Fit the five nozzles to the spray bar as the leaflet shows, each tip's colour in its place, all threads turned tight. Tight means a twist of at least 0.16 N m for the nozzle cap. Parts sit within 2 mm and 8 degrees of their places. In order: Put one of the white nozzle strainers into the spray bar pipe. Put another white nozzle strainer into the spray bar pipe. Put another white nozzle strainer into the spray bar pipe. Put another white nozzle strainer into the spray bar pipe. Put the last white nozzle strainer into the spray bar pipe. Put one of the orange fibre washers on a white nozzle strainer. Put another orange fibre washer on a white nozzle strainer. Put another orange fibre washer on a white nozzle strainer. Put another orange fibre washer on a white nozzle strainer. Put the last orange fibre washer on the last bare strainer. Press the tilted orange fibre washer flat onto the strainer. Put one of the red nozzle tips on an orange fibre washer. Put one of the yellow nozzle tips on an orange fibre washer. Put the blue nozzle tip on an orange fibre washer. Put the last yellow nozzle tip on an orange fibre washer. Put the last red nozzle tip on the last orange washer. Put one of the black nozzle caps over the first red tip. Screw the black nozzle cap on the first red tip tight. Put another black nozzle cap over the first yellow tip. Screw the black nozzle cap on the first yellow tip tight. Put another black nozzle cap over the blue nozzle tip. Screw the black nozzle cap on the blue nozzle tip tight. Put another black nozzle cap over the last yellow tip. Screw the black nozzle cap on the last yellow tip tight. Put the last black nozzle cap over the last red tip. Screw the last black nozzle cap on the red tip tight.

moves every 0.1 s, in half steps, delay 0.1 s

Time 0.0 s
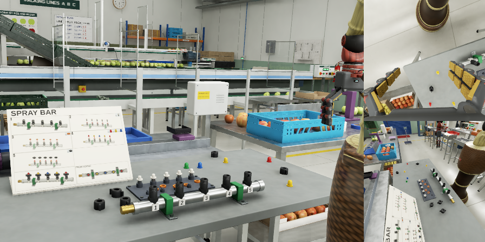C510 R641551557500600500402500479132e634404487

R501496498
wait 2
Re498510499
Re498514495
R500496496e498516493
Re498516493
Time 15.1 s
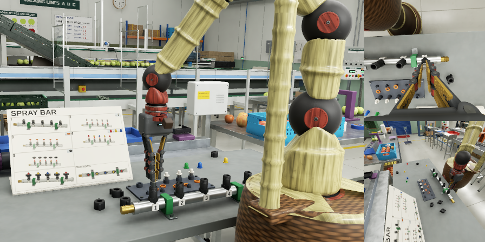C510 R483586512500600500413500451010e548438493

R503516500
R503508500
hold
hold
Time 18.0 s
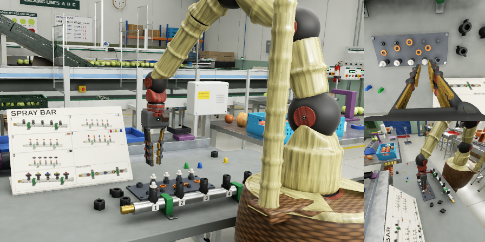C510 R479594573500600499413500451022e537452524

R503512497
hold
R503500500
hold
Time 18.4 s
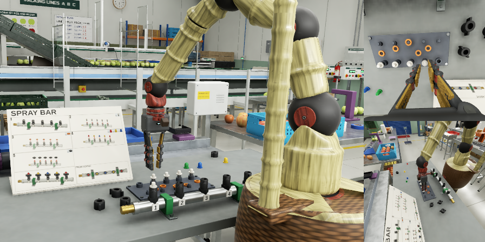C510 R479596573500600500413500451022e536453525

hold
R501506498
R501518498
R503530497
R501532498500500500485
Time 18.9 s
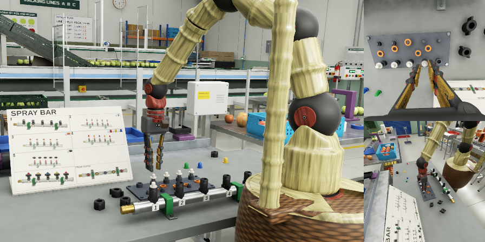C510 R479599573500600500413500451022e534455526

R503522500
R503506500
R504498498
hold
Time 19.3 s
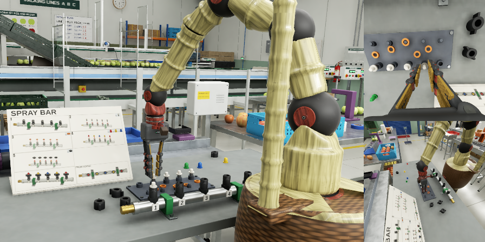C510 R479604573500600500413500451017e533457527

hold
hold
hold
R503496500500500500496
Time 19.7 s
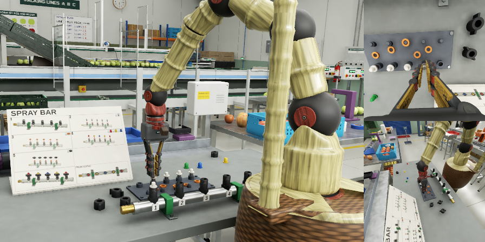C510 R479604573500600500413500451010e533457527

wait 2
R503480500
R504462495
R511446480
R521442458
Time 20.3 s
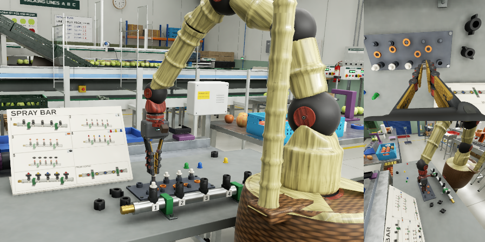C510 R479599572500600500413500451010e536453524

R532440436
R539442421
R544446414
R546450411
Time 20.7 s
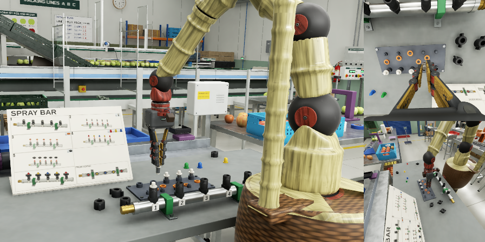C510 R486587558500600501413500451010e546442511

R546454409
R546456409
R546458409
R544464412
